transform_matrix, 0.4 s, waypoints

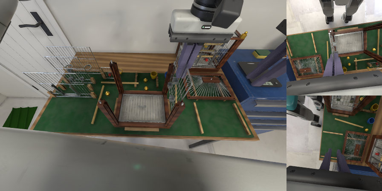R 403 -318 1102, 0 1 -100, 100 9 0, 20. L 402 -86 1098, 0 1 -100, -9 100 1, 3. Base. Head 7 57. Camera 139 8 1349, 54 7 -84, 12 -99 0
right matrix: -0.091 0.996 -0.001 0.403 0.996 0.091 0.006 -0.318 0.006 -0.001 -1.000 1.102; gripper: 0.020
left matrix: -0.996 -0.094 0.000 0.402 -0.094 0.996 0.006 -0.086 0.000 0.006 -1.000 1.098; gripper: 0.003
base: 0.000 0.000 0.000
head: 0.122 0.998

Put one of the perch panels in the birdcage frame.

left matrix: -0.996 -0.094 -0.001 0.402 -0.094 0.996 0.004 -0.086 0.001 0.004 -1.000 1.035; gripper: 0.000
head: 0.120 0.998
